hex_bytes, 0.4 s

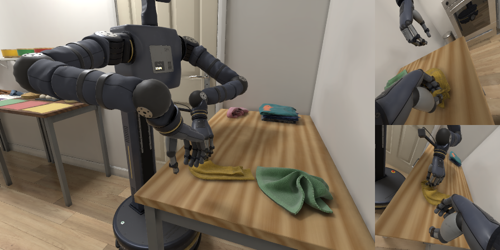R -19 274 482, -1 100 0, 60 0 80, 34, tips 15 22 124, 21 71 125, 4 72 125, -13 72 122, -28 74 109. L 29 355 682, 0 100 -8, -5 8 100, 2, tips 16 -42 121, 21 -58 124, 4 -60 124, -13 -58 122, -28 -60 109. Base. Camera 1172, -1 32 95, 100 2 0

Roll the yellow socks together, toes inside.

800800800800800800A3C8008008008008008008008008008008008008008008008007E3800800800800FFF80F7C67E07FC8367E780B8207F380081D8007FF81B800800800800
